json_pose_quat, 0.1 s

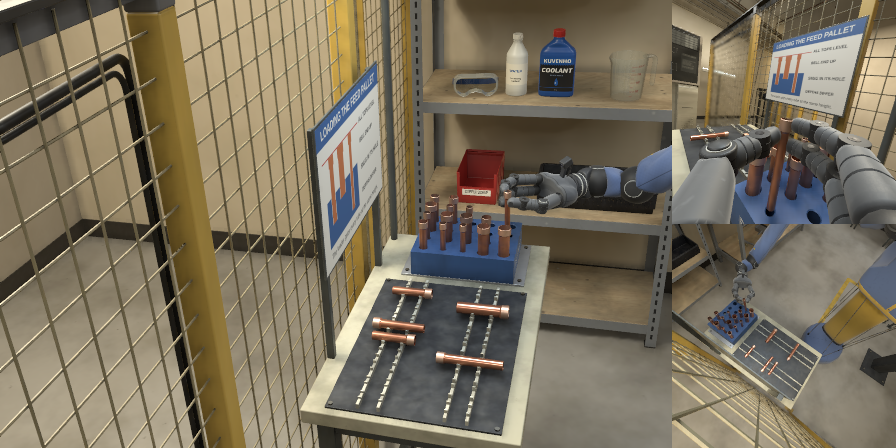R 748 -516 180, 48 87 10, 87 -49 11, 8, tips 0 -15 176, 15 18 177, -15 13 178. Base. Camera 139 1022 976, 52 -72 -46, -83 -55 -7
{"arm": {"position": [0.748, -0.516, 0.180], "rotation": [0.340, -0.559, -0.374, -0.657], "gripper": 0.008, "thumb": [0.000, -0.015, 0.176], "index": [0.015, 0.018, 0.177], "middle": [-0.015, 0.013, 0.178]}, "base": [0.000, 0.000, 0.000]}

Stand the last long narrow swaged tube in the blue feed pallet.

{"arm": {"position": [0.747, -0.516, 0.178], "rotation": [0.343, -0.555, -0.371, -0.661], "gripper": 0.000, "thumb": [0.000, -0.004, 0.171], "index": [0.015, 0.010, 0.174], "middle": [-0.015, 0.002, 0.173]}}
